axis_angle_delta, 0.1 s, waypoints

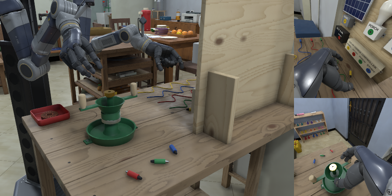R 494 -262 1025, 58 15 -80, 25 -97 1, 60, tips 15 9 124, 24 84 125, 6 84 125, -10 41 66, -21 39 59. L 618 58 971, 58 -55 -60, -69 -72 0, 50, tips 15 -2 124, 15 -91 126, 6 -43 74, -10 -40 66, -22 -39 59. Base. Camera 947 -855 1209, -40 84 -36, 90 43 0

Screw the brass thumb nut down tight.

right position: -1.4 0.1 0.3; rotation: 0.24 -0.67 0.70 13.5; gripper: 6.1; thumb: 0.0 -0.1 0.0; index: 0.1 0.1 -0.1; middle: 0.0 0.0 0.0; ring: 0.0 0.0 0.0; little: 0.0 0.0 0.0
left position: 0.0 0.0 0.0; rotation: 0.25 -0.91 -0.34 0.3; gripper: 5.0; thumb: 0.0 0.0 0.0; index: 0.0 0.0 0.0; middle: 0.0 0.0 -0.1; ring: 0.0 0.0 0.0; little: 0.1 0.0 -0.1
base: 0.0 0.0 0.0
